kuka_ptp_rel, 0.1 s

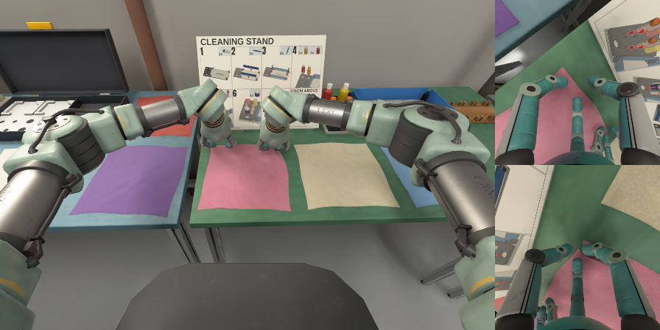R joints 83 19 -95 79 -143 85 44, 656 -80 18, 42 -1 -91, -91 2 -42, 18, tips 0 -17 146, 15 8 146, -14 8 146. L joints 79 20 -86 79 -148 89 34, 662 87 30, 42 -2 -91, 90 -3 42, 36, tips 0 27 146, 22 -13 147, -23 -13 147. Torso joints 350. Base. Head 0 48. Camera 106 0 533, 67 0 -75, 0 -100 0

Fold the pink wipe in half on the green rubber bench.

R: GRIP(22.1)
L: PTP_REL {A1 -0.08, A2 0.20, A3 0.19, A4 -0.21, A5 0.26, A6 -0.29, A7 -0.26}
L: GRIP(39.8)
